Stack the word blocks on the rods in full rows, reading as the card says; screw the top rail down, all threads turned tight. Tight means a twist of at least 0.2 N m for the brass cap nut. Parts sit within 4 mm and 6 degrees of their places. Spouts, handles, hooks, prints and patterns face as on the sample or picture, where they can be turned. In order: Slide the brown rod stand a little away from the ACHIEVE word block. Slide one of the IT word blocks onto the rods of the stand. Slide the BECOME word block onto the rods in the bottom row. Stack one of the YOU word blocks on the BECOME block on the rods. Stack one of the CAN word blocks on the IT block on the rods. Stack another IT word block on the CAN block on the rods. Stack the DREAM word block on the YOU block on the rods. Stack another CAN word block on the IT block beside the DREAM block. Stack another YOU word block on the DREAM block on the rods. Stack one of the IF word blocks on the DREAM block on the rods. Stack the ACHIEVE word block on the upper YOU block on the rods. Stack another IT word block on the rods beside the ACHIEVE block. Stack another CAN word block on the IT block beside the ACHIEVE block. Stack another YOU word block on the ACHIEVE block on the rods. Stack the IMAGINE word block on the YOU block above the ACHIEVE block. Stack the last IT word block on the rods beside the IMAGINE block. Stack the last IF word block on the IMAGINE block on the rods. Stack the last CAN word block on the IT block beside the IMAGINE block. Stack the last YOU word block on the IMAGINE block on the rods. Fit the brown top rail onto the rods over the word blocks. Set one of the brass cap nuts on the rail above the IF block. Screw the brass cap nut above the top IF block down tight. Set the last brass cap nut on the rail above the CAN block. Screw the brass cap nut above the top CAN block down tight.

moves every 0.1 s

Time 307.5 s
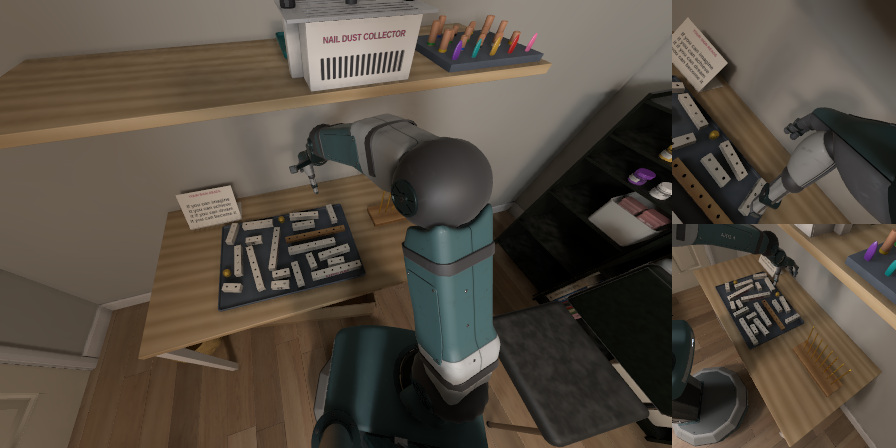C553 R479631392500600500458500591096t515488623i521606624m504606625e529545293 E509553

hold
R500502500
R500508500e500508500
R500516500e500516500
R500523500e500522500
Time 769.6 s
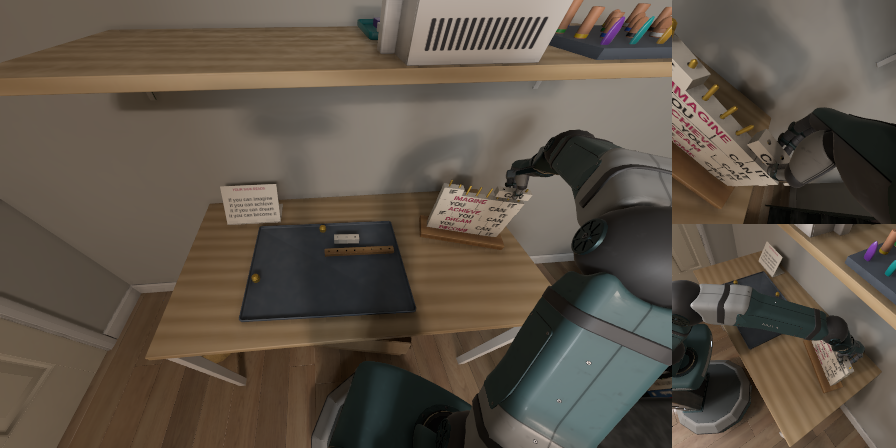C549 R638615380523597496524499597020t515529624i524564626m506564625e577549279 E526549

R500510500
R500506500
R500503500
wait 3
R500500500t501508498i499496499m500497499
R500499500t500503500i500499500m500499500
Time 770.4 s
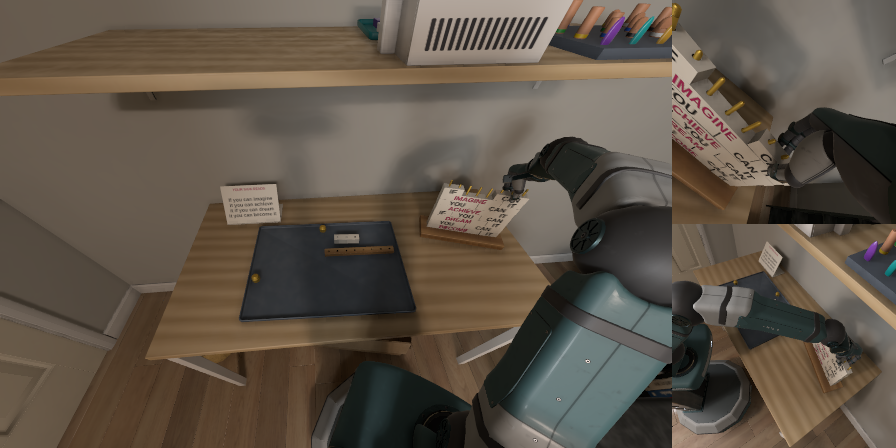C549 R638618380523597496524498597020t515529624i524564626m506564625e578549279 E526549

Rt500499500i500501500m500501500
Rt500497500i500503500m500503500
Rt500495500i500505500m500505500
Rt500493500i500507500m500506500
Rt500496500
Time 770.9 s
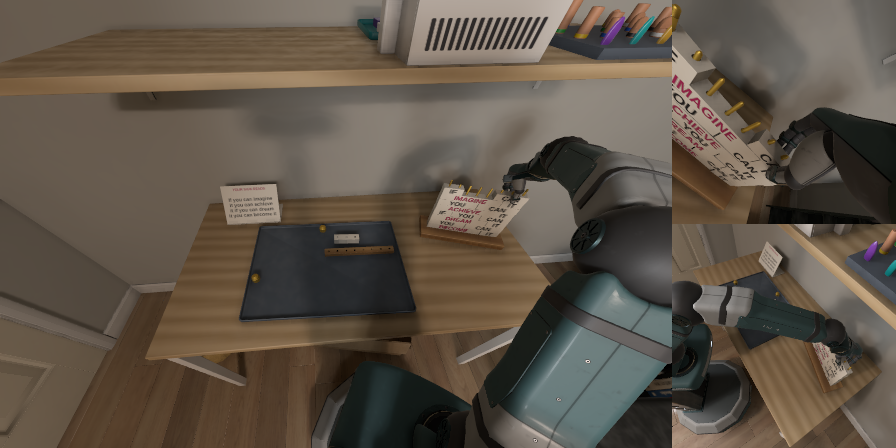C549 R638618380523597496524499597030t515524625i524569626m507569625e578549279 E526549

Ri500503500
R500496500m500501500
R500487500
R500477500
R499468500
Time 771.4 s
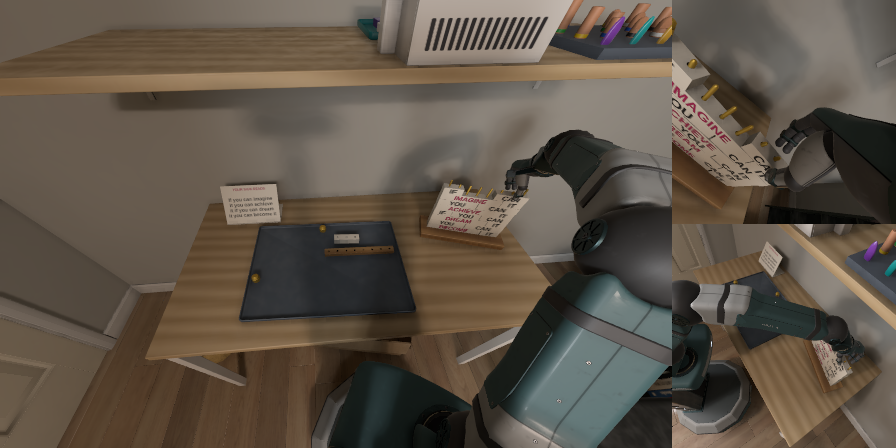C549 R638613380523597496524499597035t515522624i524572626m507572626e577549279 E526549

R495465501
R486471502501499501500
R475482503501499502500
R463493504501498503500
R453500504501498504500
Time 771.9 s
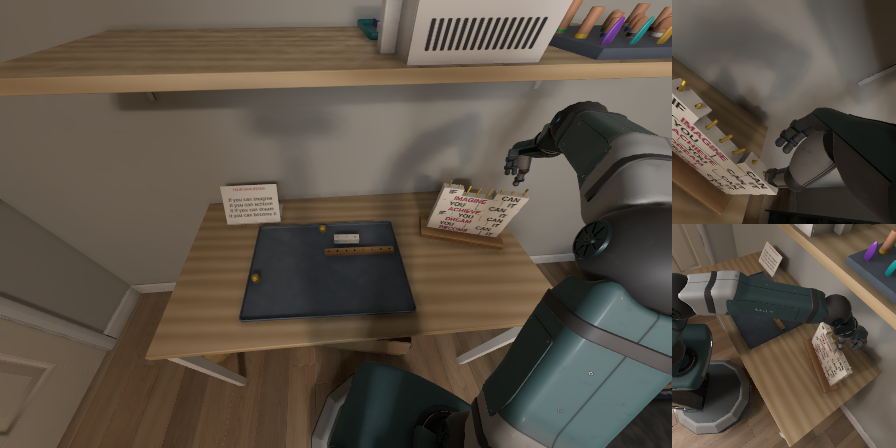C549 R628601382521598498522498597035t515522624i524572626m507572626e573546276 E526549

R447502504502498505500
R444502504502498505500
R442502504501497505500
R443502503501497505500
R443502502501497505500
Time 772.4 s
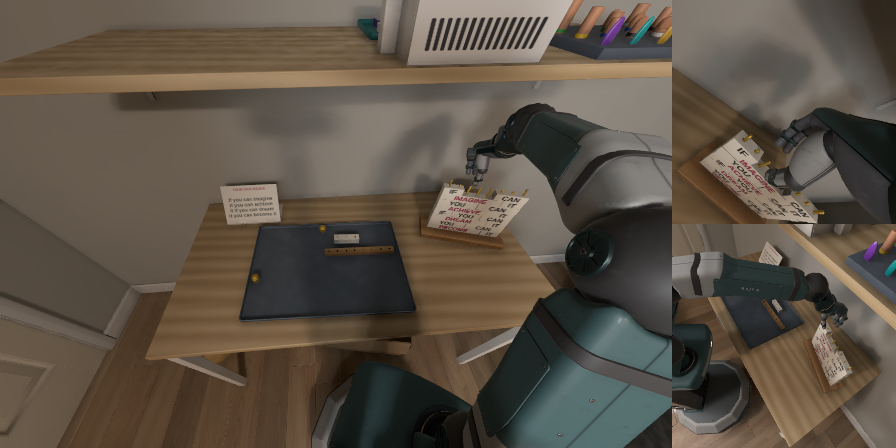C549 R603602384513599501518497598035t515522624i524572626m507572626e564541270 E526549

R445503501501497505500
R449504500501497505500
R453508500500497505500
R457516499500497504500
R458524499500497504500
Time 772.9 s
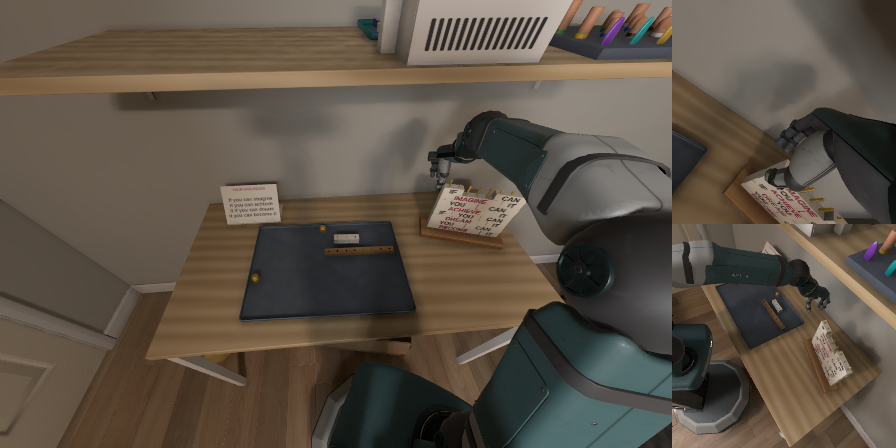C549 R575606384504600503512497599035t515522624i524572626m507572626e557539267 E526549

R457529498500497504500
R455532498500497505500
R454534497500497505500
R454534496500497504500
R454534495500497504500
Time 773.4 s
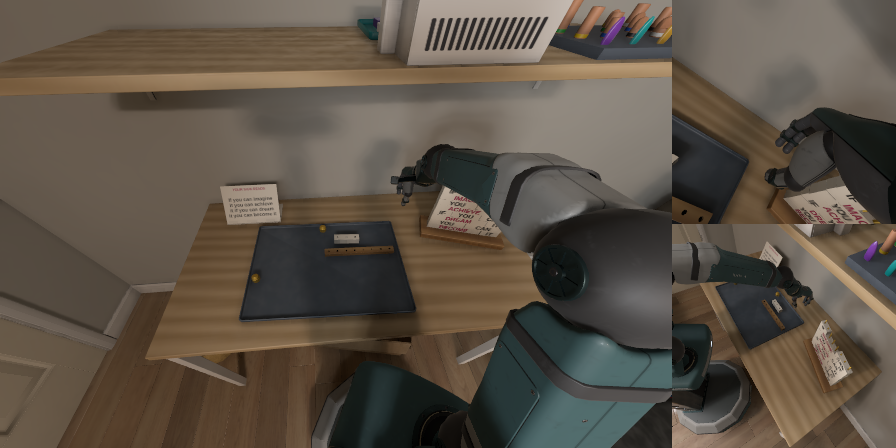C549 R552623382497600503507497600035t515522624i524572626m507572626e553540269 E526549

R454534495500497505500
R453534494500497504500
R454534494499496504500
R455533493499497504500
R456533493499497504500
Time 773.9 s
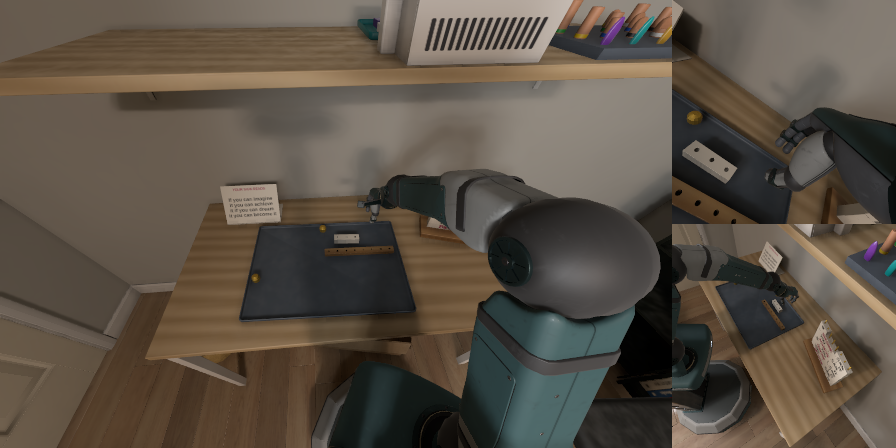C549 R529641380489599502501499600035t515522624i524572626m507572626e547543275 E526549

R458531493499497504500
R464528493499498504500
R473524494499498503500
R482520496
R490514498
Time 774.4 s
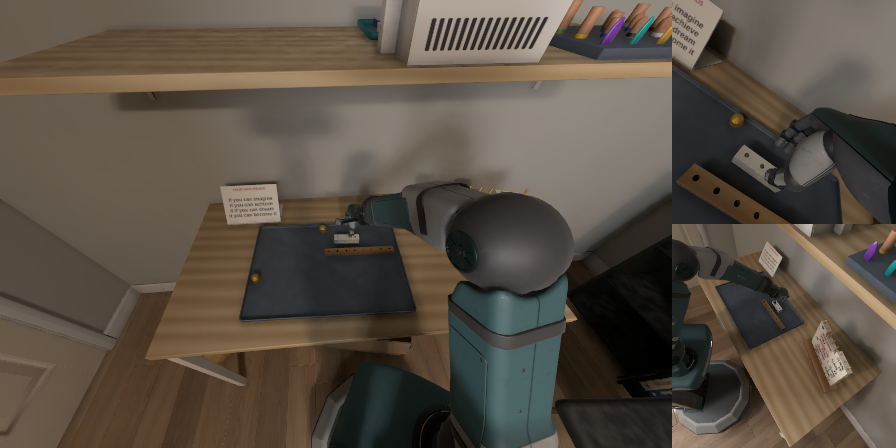C549 R513654377484599499497500600035t515522624i524572626m507572626e541547282 E526549

R495509499
hold
R500501500
hold
hold
R500506499500501501500
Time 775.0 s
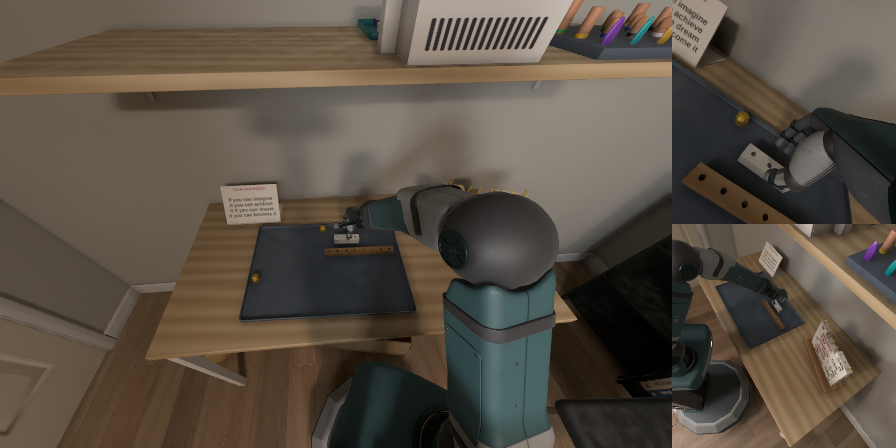C549 R512657377484599499497500600035t515522624i524572626m507572626e541548283 E526549

R500513498500502502500
R500516498
R500515498
R500512499
R500509500
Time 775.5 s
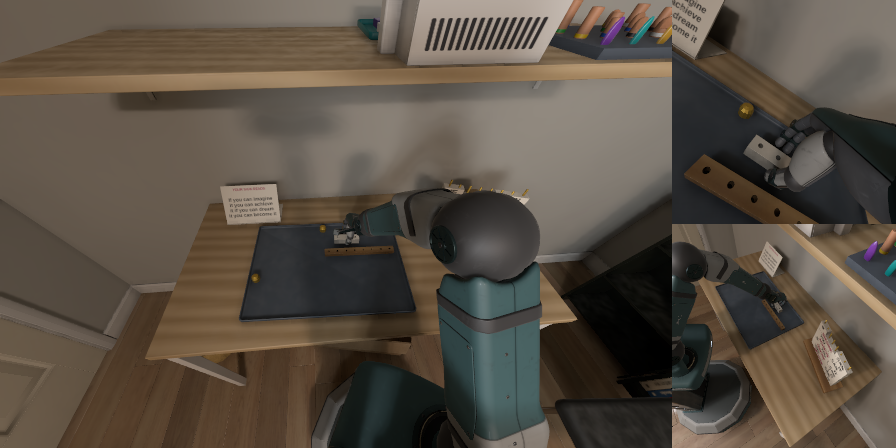C549 R511664376482598500499500600035t515522624i524572626m507572626e540550287 E526549

hold
hold
hold
Rt500506500i500493500m500495500
hold
